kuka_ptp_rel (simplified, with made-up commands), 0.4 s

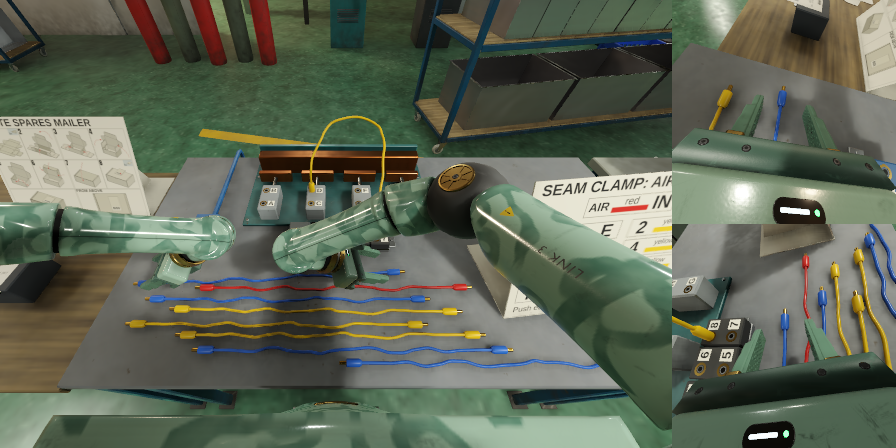R joints 83 -11 -126 73 130 -139 42, 412 -94 56, 16 -80 -57, -98 -19 0, 56. L joints 80 43 -117 100 105 -140 35, 394 404 60, -5 82 -58, 100 5 0, 56. Torso joints 393. Base. Head 0 52. Camera 124 0 573, 62 0 -78, 0 -100 0

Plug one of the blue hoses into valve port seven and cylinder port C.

R: PTP_REL {A1 -1.77, A2 2.77, A3 0.12, A4 -2.80, A5 -1.42, A6 1.82, A7 -0.85}
R: GRIP(28.3)
L: PTP_REL {A1 -3.36, A2 3.04, A3 1.82, A4 -1.35, A5 -8.14, A6 4.18, A7 -5.31}
L: GRIP(22.7)
